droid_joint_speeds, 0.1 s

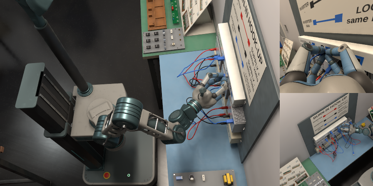R joints 62 -51 23 122 -69 -29 90, 636 48 317, 72 70 2, 47 -46 -76, 6, tips 0 -18 154, 10 0 151, 0 7 150, -15 0 153. Torso joints 527. Base. Camera 469 -580 1377, -15 48 -87, 99 3 -16

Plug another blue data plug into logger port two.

[-0.03, -0.01, -0.16, 0.16, 0.17, -0.11, 0.08, 1.00, 0.000, 0.000, 0.000, 0.000, 0.000, 0.000, 0.000, 0.000, 0.000, 0.000, 0.000, 0.000, 0.000, 0.000, 0.000, 0.00]
